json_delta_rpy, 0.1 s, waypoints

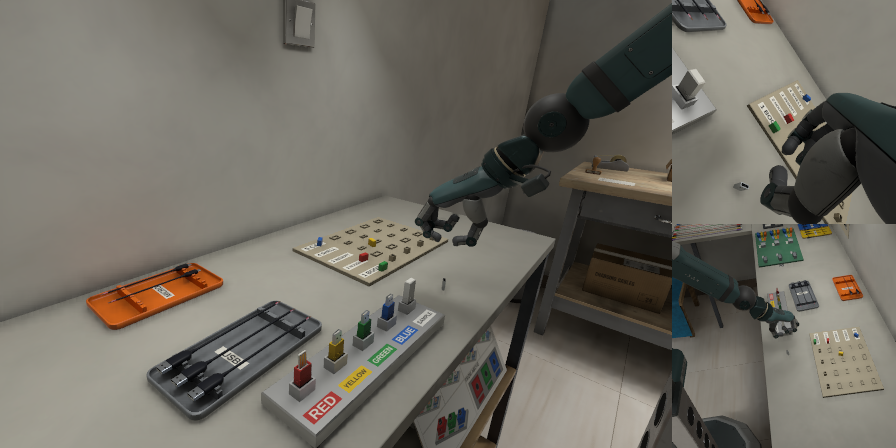R 110 -484 88, -10 -3 -99, 23 -97 1, 7, tips 18 31 107, 18 64 108, 6 43 74. Base. Camera 679 -260 328, -73 -59 -35, -64 76 5

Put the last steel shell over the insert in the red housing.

{"arm": {"position": {"x": 1.4, "y": -0.4, "z": -0.3}, "rotation": {"roll": -0.1, "pitch": 0.0, "yaw": 0.1}, "grip": 0.08, "thumb": {"thumb_x": 0.0, "thumb_y": -0.1, "thumb_z": 0.0}, "index": {"index_x": -0.1, "index_y": 0.5, "index_z": 0.2}, "middle": {"middle_x": 0.0, "middle_y": 0.3, "middle_z": -0.2}}, "base": {"forward": -20.1, "left": 0.0, "turn_left": 0.3}}
